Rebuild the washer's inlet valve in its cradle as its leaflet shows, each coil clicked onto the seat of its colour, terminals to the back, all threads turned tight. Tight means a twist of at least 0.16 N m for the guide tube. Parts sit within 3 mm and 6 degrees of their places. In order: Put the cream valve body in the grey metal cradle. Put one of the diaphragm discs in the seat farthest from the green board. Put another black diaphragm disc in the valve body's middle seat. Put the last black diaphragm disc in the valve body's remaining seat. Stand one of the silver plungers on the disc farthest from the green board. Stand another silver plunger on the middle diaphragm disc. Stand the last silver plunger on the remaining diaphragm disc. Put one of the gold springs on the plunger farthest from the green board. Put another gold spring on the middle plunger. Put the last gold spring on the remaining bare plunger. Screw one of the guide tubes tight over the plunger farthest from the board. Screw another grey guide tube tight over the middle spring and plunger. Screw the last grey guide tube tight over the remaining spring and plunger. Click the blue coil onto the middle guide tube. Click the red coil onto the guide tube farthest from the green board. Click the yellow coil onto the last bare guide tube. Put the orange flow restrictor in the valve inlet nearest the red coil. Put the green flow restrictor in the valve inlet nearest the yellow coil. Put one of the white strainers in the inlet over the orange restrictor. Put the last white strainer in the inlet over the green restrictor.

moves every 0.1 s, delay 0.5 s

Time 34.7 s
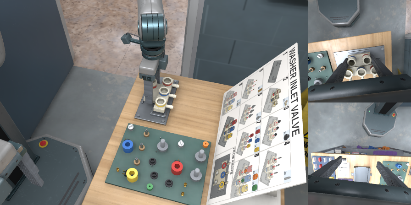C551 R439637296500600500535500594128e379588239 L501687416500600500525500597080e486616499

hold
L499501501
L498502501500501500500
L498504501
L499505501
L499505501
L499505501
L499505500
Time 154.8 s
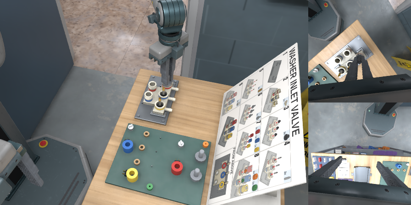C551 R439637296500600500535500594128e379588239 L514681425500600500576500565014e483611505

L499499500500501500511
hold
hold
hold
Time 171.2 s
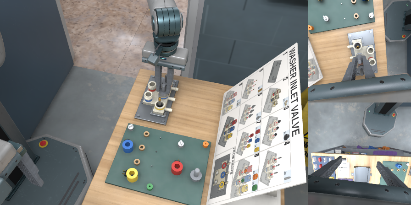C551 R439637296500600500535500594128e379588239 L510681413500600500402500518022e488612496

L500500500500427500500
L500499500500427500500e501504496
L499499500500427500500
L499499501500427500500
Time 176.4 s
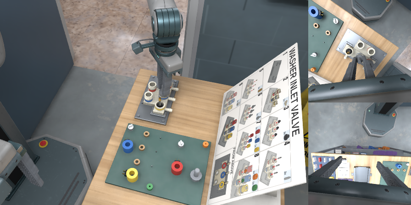C551 R439637296500600500535500594128e379588239 L511681413500600500447500585022e488611495

L499499501500427500500
L499499500500428500500
L499499500500428499500
L499500500500427499500
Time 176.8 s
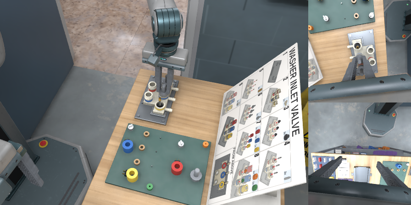C551 R439637296500600500535500594128e379588239 L510681413500600500402500518022e488612495

L499499500500427500500e501502497
L499499501500427500500
L499499501500427500500
L499499501500427500500
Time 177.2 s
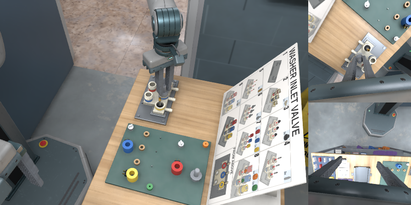C551 R439637296500600500535500594128e379588239 L510681413500600500421500439022e488613496

L499499500500431500500
L499499500500450500500
L499499500500476500478
L499499501500513500500
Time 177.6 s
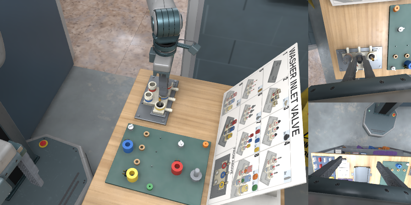C551 R439637296500600500535500594128e379588239 L510681413500600500492500400022e488614495

L499499501500543500500e501495499
L499500501500563500500
L499500501500571500500
L499500501500573500500
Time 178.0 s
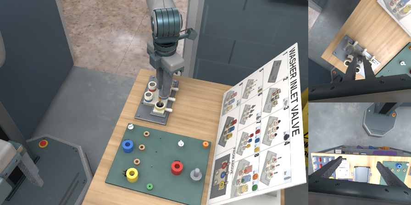C551 R439637296500600500535500594128e379588239 L510681413500600500559500419022e488616495

L499500500500573500500
L499500500500573500500
L499500500500573500500e501494500
L499500500500573500500
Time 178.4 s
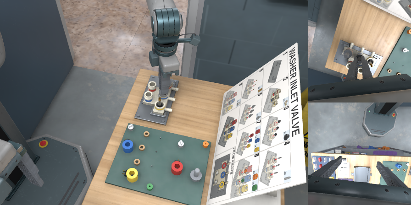C551 R439637296500600500535500594128e379588239 L510681413500600500517500402013e488615495

L499500500500573500500
L499500500500573500500
L499500500500573500500
L499500501500573500500
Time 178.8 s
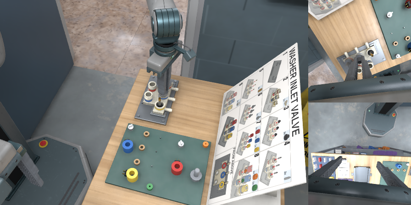C551 R439637296500600500535500594128e379588239 L510681413500600500439500421013e488614495

L499500501500573500500
L499500500500573500500e501495499
L499500500500573500500
L499500500500573500500
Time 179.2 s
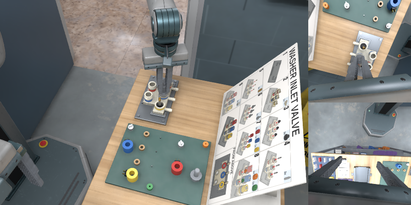C551 R439637296500600500535500594128e379588239 L510681413500600500400500492013e488612495

L499500500500573500500
L499500501500573500500
L499500501500573500500
L499500501500573500500
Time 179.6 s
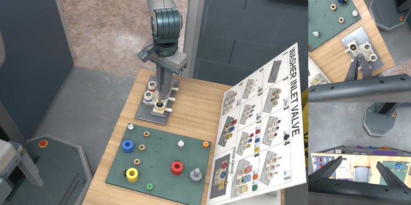C551 R439637296500600500535500594128e379588239 L510681413500600500427500569013e488612495

L499500501500573500500e501496498
L499500501500573500500
L499500501500569500500
L499499501500550500500
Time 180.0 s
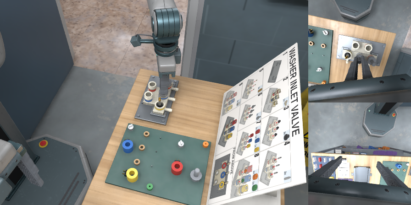C551 R439637296500600500535500594128e379588239 L510681413500600500502500600013e488610495

hold
L499499501500510500500
hold
hold
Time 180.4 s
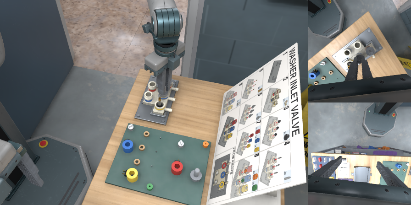C551 R439637296500600500535500594128e379588239 L510681413500600500575500566013e488609495

hold
L499499500500479500510
L499499500500457500509
L499499500500440500500e501501498
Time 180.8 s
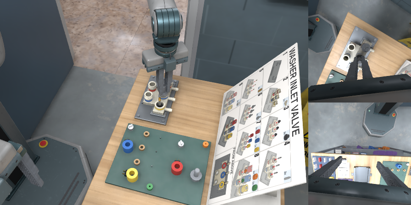C551 R439637296500600500535500594128e379588239 L510681413500600500593500537013e488609495

L499499500500434500500
L499499500500433500500
L499499500500432500500
L499499501500432500500
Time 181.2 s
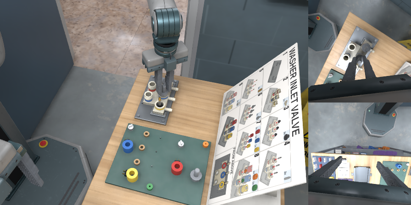C551 R439637296500600500535500594128e379587239 L510681413500600500589500547023e488609496

L499500501500432500500
L499500501500432500500e500502500
L499500500500432500500
L499499500500433500500
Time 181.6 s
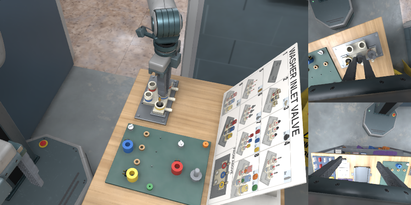C551 R439637296500600500535500594128e379588239 L510681413500600500534500594022e488609495

L499499500500433500500
L499499500500433500500
L499499501500432500500e500501500
L499499501500432500500
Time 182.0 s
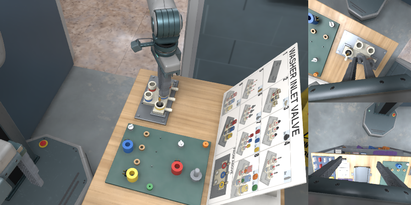C551 R439637296500600500535500594128e379588239 L510681413500600500458500591022e488611495

L500499501500432499500
L499499500500432499500
L499499500500432499500
L499499500500433500500
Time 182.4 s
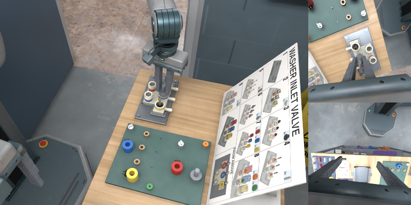C551 R439637296500600500535500594128e379588239 L510681413500600500407500536022e488612495

L499499501500433500500
L499499501500433500500e500504499
L500499501500436499500
L499499501500453500500
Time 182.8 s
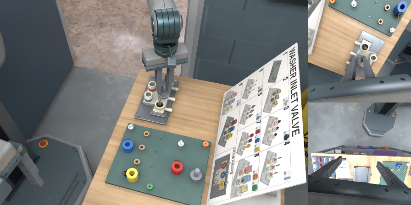C551 R439637296500600500535500594128e379588239 L510681413500600500408500460022e488612495

L499500500500478500478
L499500500500512500500
L499500500500540500500
L499500500500558500500e501494500
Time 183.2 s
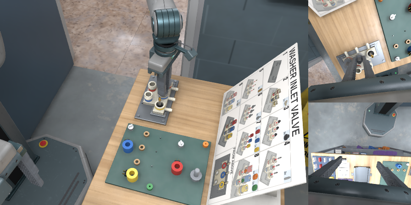C551 R439637296500600500535500594128e379588239 L510681413500600500462500408022e488614495

L499500501500566500500
L499500501500568500500
L499500501500568500500
L499500501500568500500
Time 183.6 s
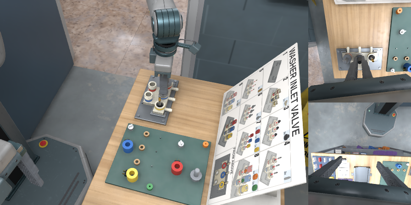C551 R439637296500600500535500594128e379588239 L511681413500600500481500402013e488615495

L499500501500567500500
L499500501500568500500
L499500501500568500500e501495499
L499500501500568500500
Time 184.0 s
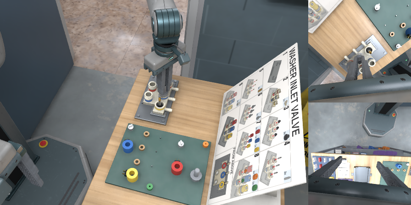C551 R439637296500600500535500594128e379588239 L511681413500600500420500440013e488613495

L499500501500567500500
L499500501500567500500
L499500501500568500500
L499499501500568500500
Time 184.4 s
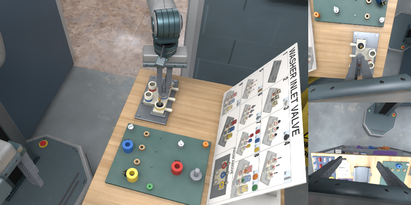C551 R439637296500600500535500594128e379588239 L510681413500600500401500513013e488613495

L499499501500568500500
L499500500500568500500e502496496
L499500500500568500500
L499499500500568500500
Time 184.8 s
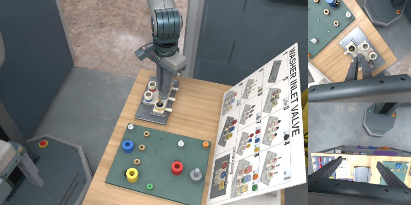C551 R439637296500600500535500594128e379588239 L510681413500600500438500578013e488611495

L499499500500568500500
L500499500500568500500
L500499500500565500500
L499499500500547500500
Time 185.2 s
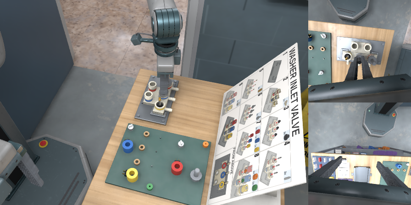C551 R439637296500600500535500594128e379588239 L510681413500600500510500599013e488610496

hold
L498499501500510500500
hold
hold
